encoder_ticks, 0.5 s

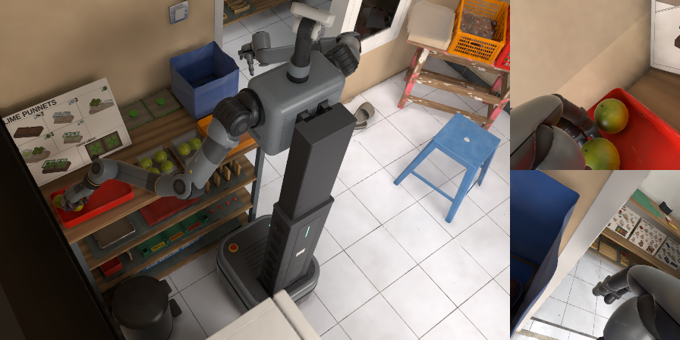R joints 35 56 -63 105 25 -67 83, 574 -206 138, -8 3 -100, 96 -28 -9, 96, tips 17 -13 122, 29 104 124, 6 107 125, -13 40 67. L joints -7 34 11 66 -11 -53 83, 372 709 34, 3 13 -99, -11 -98 -14, 40, tips 17 -17 123, 26 -75 125, 6 -74 125, -13 -41 59. Torso joints 862. Base. Camera -754 814 1726, 43 -37 -82, -57 -82 7
2450,2681,1328,3246,2331,1282,2990,96,17,-13,122,29,104,124,6,107,125,-13,40,67,1973,2435,2169,2799,1928,1440,2988,40,17,-17,123,26,-75,125,6,-74,125,-13,-41,59,862,0,0,2048

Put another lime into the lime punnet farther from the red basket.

2449,2683,1329,3247,2330,1283,2990,96,17,-12,122,29,106,124,6,106,125,-13,40,67,1955,2439,2182,2848,1942,1409,2969,26,18,-30,122,26,-69,124,6,-67,123,-13,-43,56,862,0,0,2048
